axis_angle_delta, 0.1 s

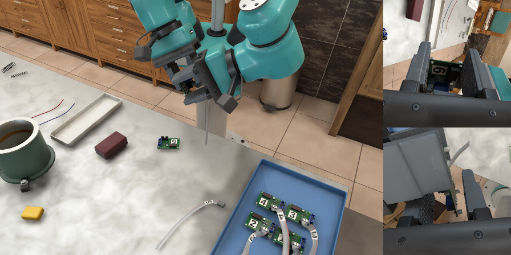R 664 0 1042, 25 46 -85, 0 -88 -48, 36. L 709 0 1050, 6 -87 -49, -13 -49 86, 39. Camera 1184 95 1395, -72 -13 -68, -16 99 -1

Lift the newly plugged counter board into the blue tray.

right position: 0.1 0.3 -0.6; gripper: 0.7
left position: 0.0 0.0 0.0; gripper: 2.6
